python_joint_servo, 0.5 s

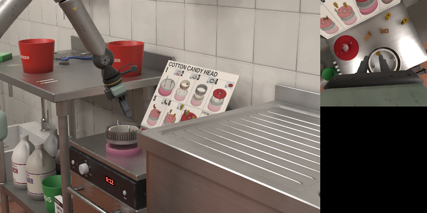R joints 8 37 -6 115 9 6 0, 566 -133 132, 35 -13 -93, -35 -94 0, 31. Torso joints 527. Base. Camera -477 -1713 661, 58 77 -26, 80 -60 -1
arm.servo_j([0.139, 0.645, -0.110, 2.013, 0.151, 0.108, 0.000])
arm.gripper.move(0.031)
torso.move(0.527)
base.move(0.000, 0.000, 0.000)

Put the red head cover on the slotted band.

arm.servo_j([-0.021, 0.790, -0.103, 1.785, 0.126, 0.186, 0.011])
arm.gripper.move(0.068)
